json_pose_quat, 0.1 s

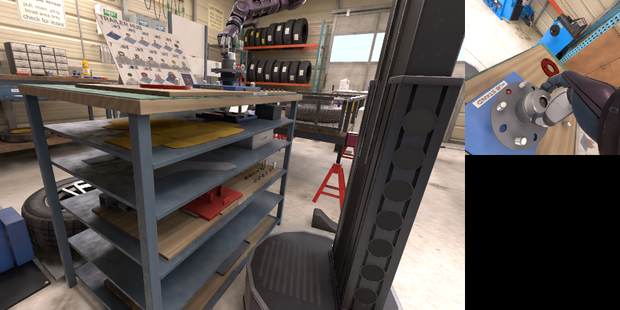R 436 -166 998, 1 0 -100, 15 99 0, 41, tips 11 11 104, 20 64 105, 5 64 104, -8 35 47, -18 35 42. Base. Camera 131 707 891, 28 -91 -30, -95 -31 5
{"arm": {"position": [0.436, -0.166, 0.998], "rotation": [0.003, 0.077, 0.997, 0.002], "gripper": 0.041, "thumb": [0.011, 0.011, 0.104], "index": [0.020, 0.064, 0.105], "middle": [0.005, 0.064, 0.104], "ring": [-0.008, 0.035, 0.047], "little": [-0.018, 0.035, 0.042]}, "base": [0.000, 0.000, 0.000]}

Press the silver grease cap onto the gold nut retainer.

{"arm": {"position": [0.435, -0.167, 0.988], "rotation": [0.001, 0.076, 0.997, 0.001], "gripper": 0.025, "thumb": [0.013, 0.031, 0.101], "index": [0.020, 0.055, 0.104], "middle": [0.004, 0.055, 0.104], "ring": [-0.008, 0.036, 0.046], "little": [-0.018, 0.035, 0.043]}}
